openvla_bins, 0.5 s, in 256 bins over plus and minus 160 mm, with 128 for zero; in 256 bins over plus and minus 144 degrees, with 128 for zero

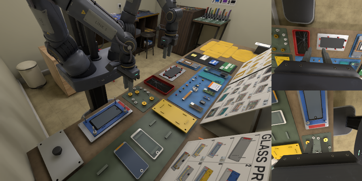R -37 -14 642, -1 76 65, -67 -49 56, 24. L 197 -223 816, -2 76 65, 72 -44 53, 35. Base. Camera 533, 1 -76 -65

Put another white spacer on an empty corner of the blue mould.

147 83 196 128 131 131 54 128 128 128 128 128 128 81 128 128 128
